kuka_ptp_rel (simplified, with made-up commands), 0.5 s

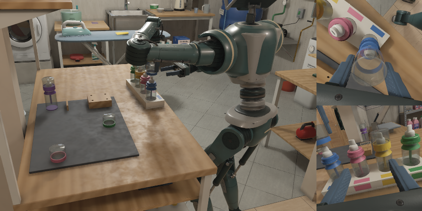R joints 48 32 -80 111 -11 -10 -115, 421 104 125, 38 92 -8, 92 -39 -1, 70. L joints 100 69 -86 126 -79 99 -31, 352 272 198, 1 0 -100, -100 -2 -1, 53. Torso joints 417. Base. Camera -602 1170 639, 64 -63 -44, -69 -72 3

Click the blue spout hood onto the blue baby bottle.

L: PTP_REL {A1 -4.88, A2 0.70, A3 -2.39, A4 1.29, A5 -5.54, A6 -4.59, A7 -0.07}
L: GRIP(44.9)
